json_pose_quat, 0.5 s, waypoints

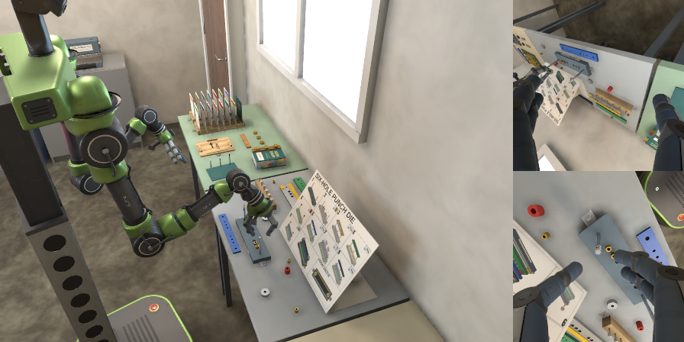R 506 -321 943, 2 1 -100, -70 72 0, 41, tips 0 -28 145, 12 26 146, -12 34 147. L 429 174 1020, 20 -70 -68, 45 69 -57, 126, tips 0 75 145, 12 -74 147, -12 -74 147. Base. Camera -64 -1184 1935, 45 69 -57, 83 -56 -2
{"right": {"position": [0.506, -0.321, 0.943], "rotation": [0.011, -0.377, 0.926, 0.002], "gripper": 0.041, "thumb": [0.000, -0.028, 0.145], "index": [0.012, 0.026, 0.146], "middle": [-0.012, 0.034, 0.147]}, "left": {"position": [0.429, 0.174, 1.020], "rotation": [0.183, 0.176, 0.900, -0.355], "gripper": 0.126, "thumb": [0.000, 0.075, 0.145], "index": [0.012, -0.074, 0.147], "middle": [-0.012, -0.074, 0.147]}, "base": [0.000, 0.000, 0.000]}

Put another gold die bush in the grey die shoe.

{"right": {"position": [0.480, -0.492, 0.939], "rotation": [0.006, -0.309, 0.951, 0.000], "gripper": 0.038, "middle": [-0.012, 0.027, 0.147]}, "left": {"position": [0.429, 0.173, 1.020]}}
